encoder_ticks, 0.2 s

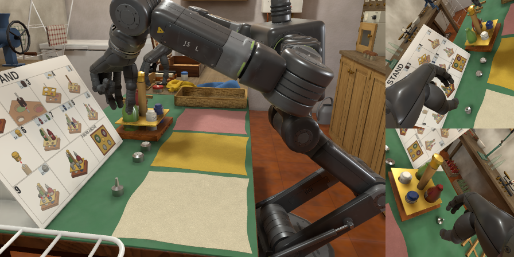R joints 117 38 -97 120 71 -69 63, 472 -63 139, 2 -3 -100, 91 41 1, 46, tips 15 16 125, 24 77 126, 6 77 125, -10 40 66, -22 39 59. L joints 94 73 -61 83 109 -85 -37, 500 419 193, 0 0 -100, -64 77 0, 36, tips 15 -21 124, 23 -72 126, 6 -72 125, -10 -40 66, -21 -39 60. Torso joints 193. Base. Camera 365 1066 385, -2 -93 -36, -100 3 0
3380,2485,939,3418,2851,1268,2768,46,15,16,125,24,77,126,6,77,125,-10,40,66,-22,39,59,3120,2877,1351,2994,3285,1082,1626,36,15,-21,124,23,-72,126,6,-72,125,-10,-40,66,-21,-39,60,193,0,0,2048

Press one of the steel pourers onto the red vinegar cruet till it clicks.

3363,2500,922,3395,2830,1276,2798,46,15,16,125,24,77,126,6,77,125,-10,41,65,-21,39,59,3121,2877,1351,2993,3285,1081,1625,35,15,-21,124,23,-72,126,6,-72,125,-10,-40,66,-20,-39,59,192,0,0,2048
